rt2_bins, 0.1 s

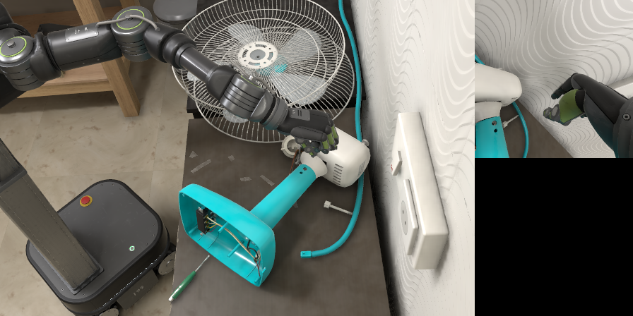R 396 -716 208, 3 -33 -94, 71 -66 25, 16, tips 16 28 113, 18 70 113, 6 50 71, -12 46 63, -26 44 58. Camera -128 -1172 1102, 34 51 -79, 72 -69 -13

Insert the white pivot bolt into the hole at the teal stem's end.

0 129 123 129 125 143 141 206 128 128 128 128 128 128 128 128 128 128 128 128 128 128 128
